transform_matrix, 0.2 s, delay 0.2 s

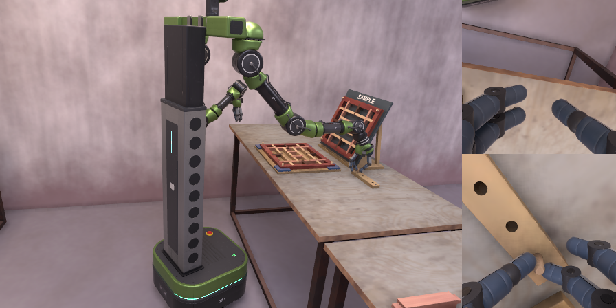R 668 -502 28, -1 6 -100, -60 80 5, 15, tips 0 -11 145, 12 34 147, -12 9 146. L 440 285 145, 14 3 -99, 28 96 7, 23, tips 0 21 145, 12 -20 147, -12 -19 146. Base. Camera -869 -1398 677, 57 75 -34, 81 -59 5
right matrix: -0.800 -0.600 -0.009 0.668 -0.599 0.799 0.057 -0.502 -0.027 0.051 -0.998 0.028; gripper: 0.015; thumb: 0.000 -0.011 0.145; index: 0.012 0.034 0.147; middle: -0.012 0.009 0.146
left matrix: -0.949 0.281 0.143 0.440 0.287 0.958 0.027 0.285 -0.129 0.066 -0.989 0.145; gripper: 0.023; thumb: 0.000 0.021 0.145; index: 0.012 -0.020 0.147; middle: -0.012 -0.019 0.146
base: 0.000 0.000 0.000

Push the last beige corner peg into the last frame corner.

right matrix: -0.800 -0.600 -0.009 0.668 -0.599 0.798 0.057 -0.503 -0.027 0.051 -0.998 0.039; gripper: 0.000; thumb: 0.000 -0.007 0.144; index: 0.012 0.033 0.147; middle: -0.012 0.004 0.143
left matrix: -0.949 0.281 0.143 0.440 0.287 0.958 0.026 0.285 -0.130 0.066 -0.989 0.145; thumb: 0.000 0.021 0.146; index: 0.012 -0.019 0.147
